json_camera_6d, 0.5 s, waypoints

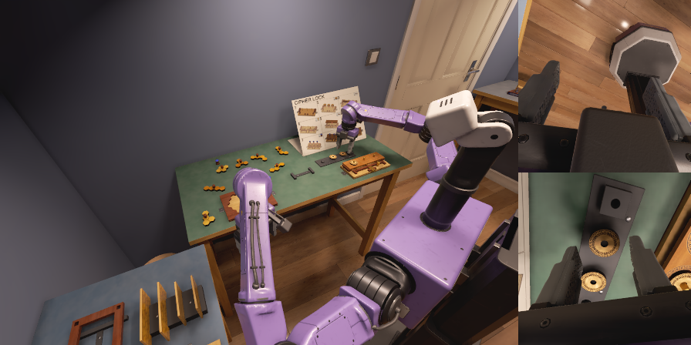R 444 -126 1221, 7 77 63, 73 39 -56, 52. L -3 192 652, 6 78 63, 75 -45 48, 94. Base. Camera 748, -7 -78 -63
{"right": {"position": [0.444, -0.126, 1.221], "rotation": [0.683, -0.496, 0.536, 0.727, 0.394, -0.562], "gripper": 0.052}, "left": {"position": [-0.003, 0.192, 0.652], "rotation": [-0.655, -0.440, 0.615, 0.753, -0.449, 0.480], "gripper": 0.094}, "base": [0.000, 0.000, 0.000]}

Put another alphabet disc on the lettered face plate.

{"right": {"position": [0.446, -0.106, 1.238], "rotation": [0.683, -0.496, 0.537, 0.728, 0.393, -0.562], "gripper": 0.052}, "left": {"position": [-0.003, 0.192, 0.652], "rotation": [-0.655, -0.440, 0.615, 0.753, -0.449, 0.481], "gripper": 0.094}, "base": [0.000, 0.000, 0.000]}
